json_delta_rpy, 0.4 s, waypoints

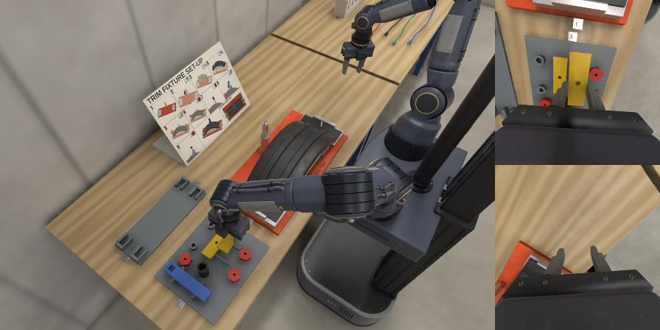R 379 -320 173, 0 0 -100, -72 -70 0, 50. L 365 513 103, 0 0 -100, -100 -3 0, 35. Base. Camera 66 834 1046, 35 -48 -80, -81 -58 -1

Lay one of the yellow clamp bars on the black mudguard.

{"right": {"position": {"x": 0.3, "y": -0.4, "z": -0.6}}, "left": {"position": {"x": 7.8, "y": -157.9, "z": 54.3}, "rotation": {"roll": -0.1, "pitch": 0.1, "yaw": 22.9}, "grip": 0.01}, "base": {"forward": -0.1, "left": 0.1, "turn_left": 0.0}}
